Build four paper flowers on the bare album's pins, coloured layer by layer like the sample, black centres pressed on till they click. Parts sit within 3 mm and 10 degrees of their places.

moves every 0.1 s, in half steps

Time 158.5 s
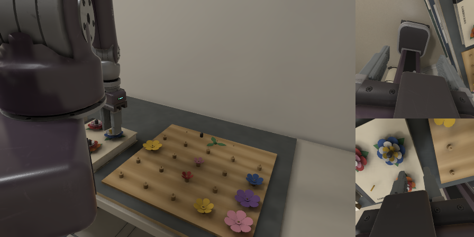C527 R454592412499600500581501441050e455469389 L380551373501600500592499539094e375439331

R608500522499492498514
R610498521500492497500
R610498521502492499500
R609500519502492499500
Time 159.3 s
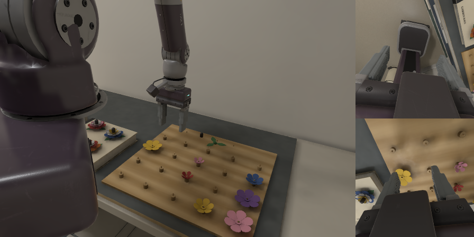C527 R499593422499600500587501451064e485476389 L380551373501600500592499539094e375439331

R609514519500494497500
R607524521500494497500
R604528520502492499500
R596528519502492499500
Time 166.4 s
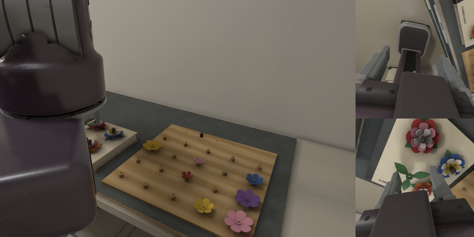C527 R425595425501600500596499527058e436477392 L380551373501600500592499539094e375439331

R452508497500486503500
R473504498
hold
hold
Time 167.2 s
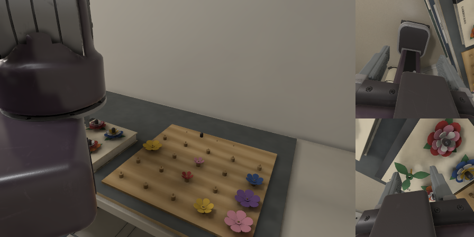C527 R419597424499600500594501533058e432479391 L380551373501600500592499539094e375439331

R504506492
R502506493
R502506496
R500506497
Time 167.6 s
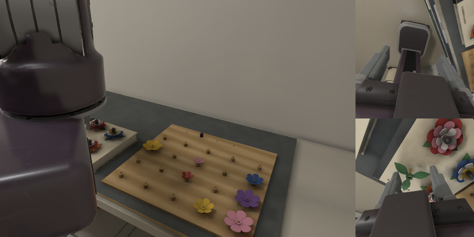C527 R419598423500600500594501533058e432480391 L380551373501600500592499539094e375439331

R500506497
R500506497
R500506497
R499508498
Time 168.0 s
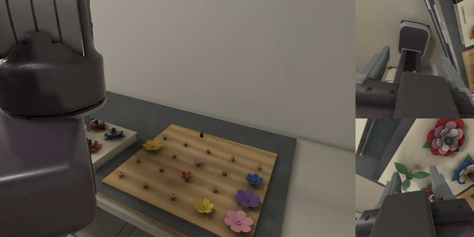C527 R419600423500600500594500533058e432481392 L380551373501600500592499539094e375439331

R499512498
R499516498
R500516497
R500512497
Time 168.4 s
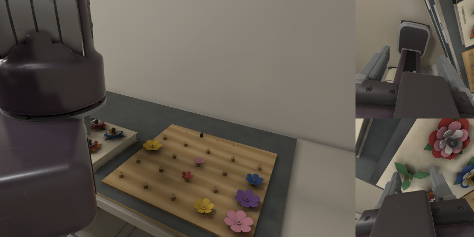C527 R419603423500600500594500533058e431484393 L380551373501600500592499539094e375439331

R500510497
hold
hold
hold
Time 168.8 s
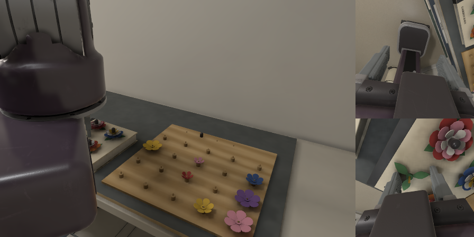C527 R419605423500600500594501533058e431486393 L380551373501600500592499539094e375439331

R500498500500498500510
R500498500500498500506
hold
R500498497
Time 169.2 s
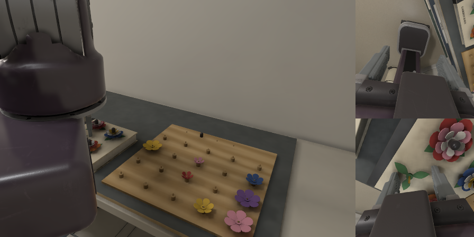C527 R419605423500600500594501534064e431486393 L380551373501600500592499539094e375439331

hold
hold
hold
R499482498
R500462497
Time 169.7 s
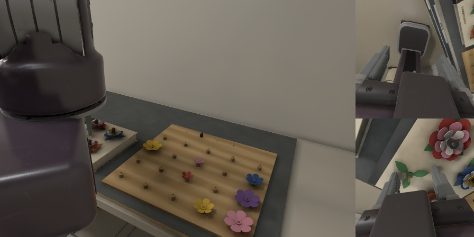C527 R419603423499600500594501534064e431485393 L380552373501600500592499539094e375439331

R511444491
R528438484500502500500
R555456470499506498500
R581478457499510498500
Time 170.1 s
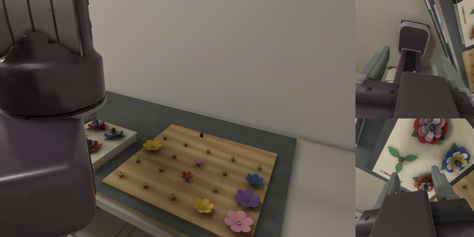C527 R427593419500600500595500531064e436474389 L380551373501600500592499539094e375439331

R596494451499514498500
R599498451500516500500
R596498451500518500500
R595498449499520498500
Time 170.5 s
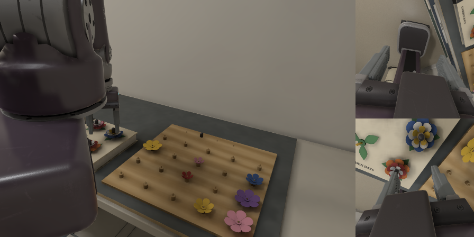C527 R448592409499600500598501520064e449469388 L380551373501600500592499539094e375439331

R596500448499520498500
R595500449500518497500
R598498450500518497500
R596498448499520498500
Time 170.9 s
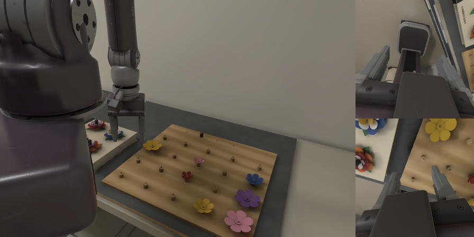C527 R468592399500600500600500506064e464467385 L380551373501600500592499539094e375439331

R595498449500520500500
R596500451500518500500e579500464 Le498500501
R596500451500518500500
R595498449499520498500
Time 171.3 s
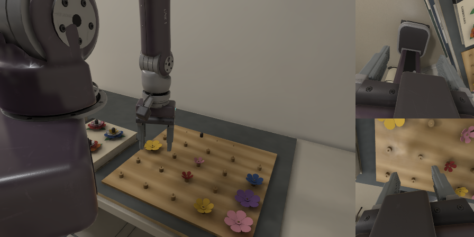C527 R488592390499600500600501493064e481467378 L380551373501600500592499539094e375439331

R595498449499520498500
R598500450499520498500
R599500451502520499500
R598500450502518499500
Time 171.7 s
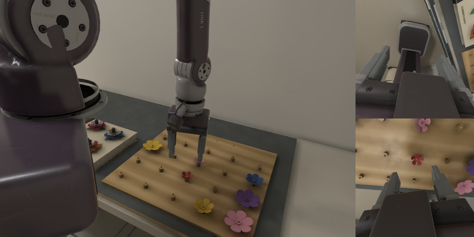C527 R509593380499600501598501479064e497467369 L380551373501600500592499539094e375439332

R596506451499518498500
R595514449499520498500
R594520452499520498500
R593524453499518498500
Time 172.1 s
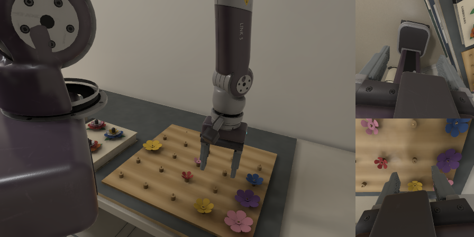C527 R529596370499600500594501466064e509471360 L380551373501600500592499539094e375439331

R585528457499518498500
R572526462500518497500
R555518470500516497500
R540512479499514498500
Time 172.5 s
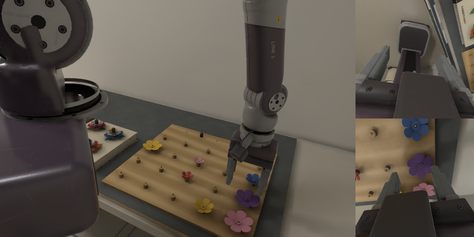C527 R543601363499600501589501455064e518478353 L381551373501600500592499539094e375439331

R520506490
hold
R500498497
hold
R499500498
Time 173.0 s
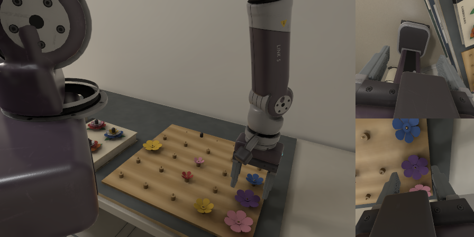C527 R544601362499600500588500453064e520480352 L380551373501600500592499539094e375439331

R499508498
R499518498
R500522497
R500520497
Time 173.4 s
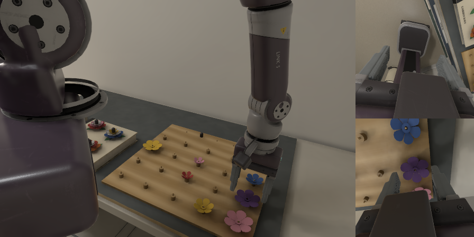C527 R545605362499600500588501453064e521483352 L380551373501600500592499539094e375439331

R499518498
R499516498
R497512500
R499508498
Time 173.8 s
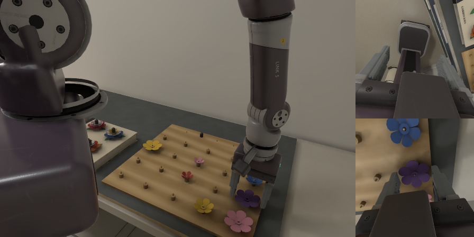C527 R545609362499600500588500453064e522486352 L380551373501600500592499539094e375439331

hold
R499500498
R497498500500500500495
hold
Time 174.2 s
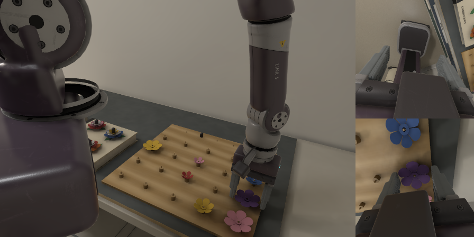C527 R545609362499600500588500453059e522487353 L380551373501600500592499539094e375439331

hold
hold
R499498498500500497497
R499498498500500497496
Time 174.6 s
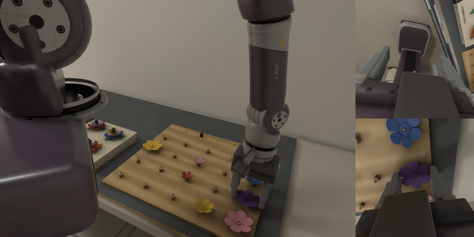C527 R545609362500600500588500453057e522487353 L380551373501600500592499539094e375439331

R499498498500500500500
hold
hold
R500498500500500500496
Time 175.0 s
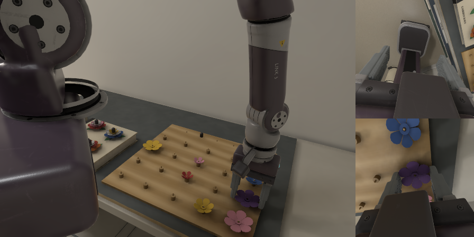C527 R545609362500600500588500453057e522487353 L380551373501600500592499539094e375439331

R500498500500500500509
hold
R499490498
R499474498
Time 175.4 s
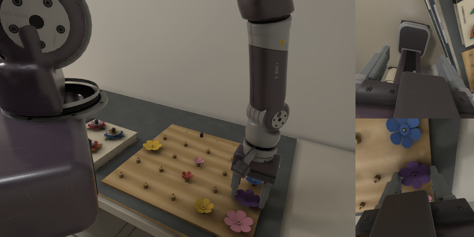C527 R545609362500600500588500453057e522486353 L380551373501600500592499539094e375439331

R494454499
R487434503500502500500
R467432513500504500500
R438444528500504500500
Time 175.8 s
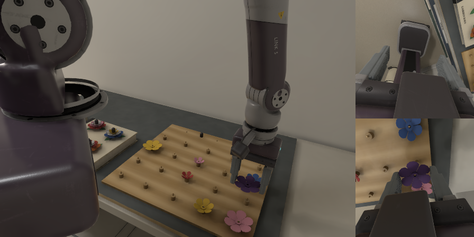C527 R542597363501600500588499452057e517475352 L380551373501600500592499539094e375439331

R412466540500504500500
R400486544500504503500
R397496547500506503500
R399500546501506502500
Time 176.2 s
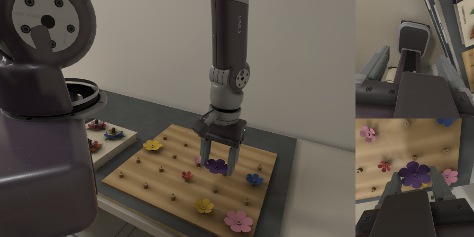C527 R523593372501600499586499449057e506469361 L380551373501600500592499539094e375439331

R396500545501504502500
R396498545501504502500
R398498544500506500500
R399498546e425500543 Le500500500
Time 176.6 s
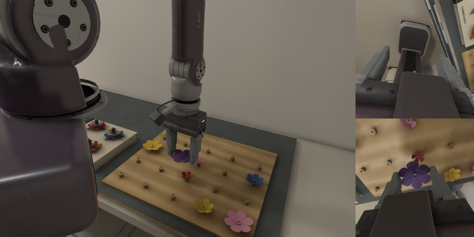C527 R502593382501600500584499445057e493467372 L380551373501600500592499539094e375439331

R399498546500504500500
R398500544501504502500
R396500545501506502500
R398500544500506500500
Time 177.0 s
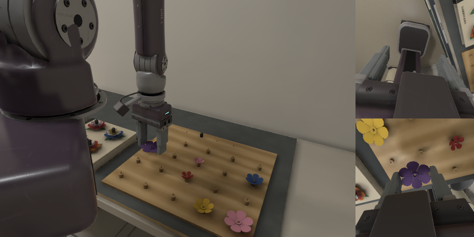C527 R481593392500600500582500442057e476467380 L380551373501600500592499539094e375439331

R399498546500504500500e414506523 Le498500501
R397498547500504500500e417506517
R396498545501504502500e419508517
R396500545501506502500e425510518
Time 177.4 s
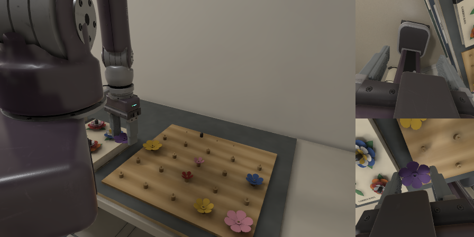C527 R460593402501600500580499439057e459468384 L380552373501600500592499539094e375439331

R397500547e427514514
R399500546501504502500
R398502544501506502500
R398504544500506503500
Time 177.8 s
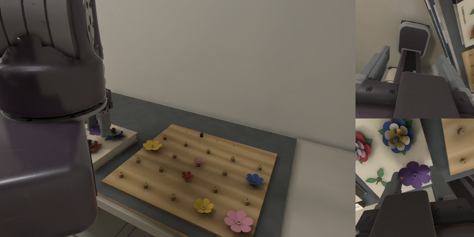C527 R439593412501600500577499436057e444471387 L380551373501600500592499539094e375439331

R403508542500504503500
R412512540501504502500
R429512532501504502500
R449510522501504502500
